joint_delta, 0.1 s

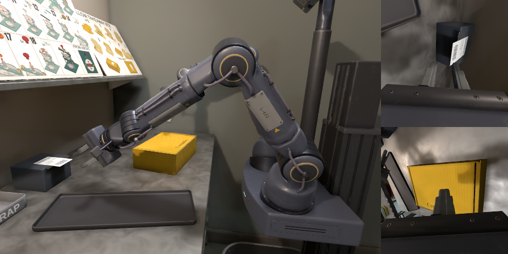R joints 6 19 14 93 7 56 13, 505 -126 151, 20 52 -83, -16 -82 -56, 0. L joints 1 37 -3 88 36 -1 36, 706 223 89, 82 -13 -55, 55 -2 83, 30. Torso joints 354. Base. Camera 290 839 365, 12 -96 -24, -99 -13 3

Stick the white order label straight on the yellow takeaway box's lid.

R500498500504499496500500 L497528526510512371496500 T501 B500500500
